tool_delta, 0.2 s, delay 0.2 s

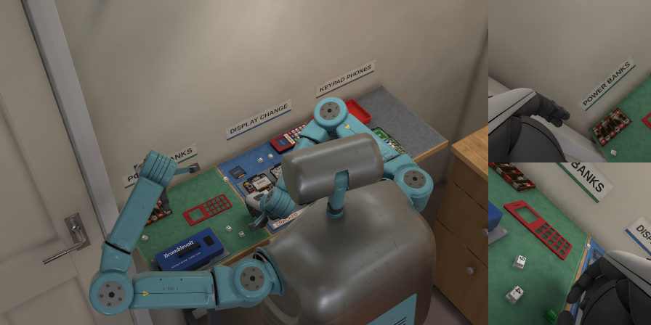R -24 1529 1145, -2 100 3, -47 -3 88, 5, tips 18 33 106, 18 61 108, 7 44 74. L -272 1227 1014, 0 100 0, 53 0 -85, 96, tips 15 12 123, 21 -106 124, 4 -106 125. Base. Camera 1551, -3 74 67, 100 4 0

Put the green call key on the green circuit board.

R505497517499500500501t500500500i500500500m500500500 L500500500 B500500500
